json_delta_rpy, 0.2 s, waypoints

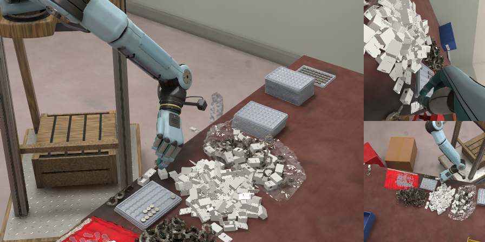R 666 312 47, 21 -46 -86, 96 25 11, 0, tips 15 46 123, 16 58 125, 7 44 67, -10 42 59, -22 41 54. Camera 1724 238 901, -82 10 -56, 11 99 1

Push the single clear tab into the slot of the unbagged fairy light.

{"arm": {"position": {"x": 0.0, "y": 0.1, "z": -6.0}, "rotation": {"roll": 0.0, "pitch": -0.1, "yaw": 0.0}, "thumb": {"thumb_x": 0.2, "thumb_y": 2.0, "thumb_z": -1.4}, "index": {"index_x": 0.2, "index_y": -3.2, "index_z": -0.9}, "middle": {"middle_x": -0.1, "middle_y": 0.1, "middle_z": 0.4}, "ring": {"ring_x": -0.1, "ring_y": 0.0, "ring_z": -0.1}, "little": {"little_x": 0.6, "little_y": 0.0, "little_z": -0.2}}}
